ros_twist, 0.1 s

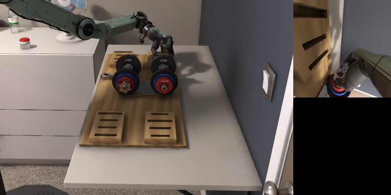R 750 -90 91, -46 -73 -50, 84 -54 0, 22, tips 22 27 149, 21 81 150, 8 54 76, -14 52 68. Base. Camera -144 -1385 738, 46 75 -48, 85 -52 1

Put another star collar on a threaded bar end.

twist: {linear: {x: 0.000, y: 0.000, z: 0.000}, angular: {x: 0.00, y: 0.00, z: 0.00}}
gripper: {position: 0.007}
thumb: {thumb_x: 0.000, thumb_y: 0.000, thumb_z: 0.000}
index: {index_x: 0.000, index_y: 0.000, index_z: 0.000}
middle: {middle_x: 0.000, middle_y: 0.000, middle_z: 0.000}
ring: {ring_x: 0.000, ring_y: 0.000, ring_z: 0.000}
cmd_vel: {linear: {x: 0.000, y: 0.000}, angular: {z: 0.00}}
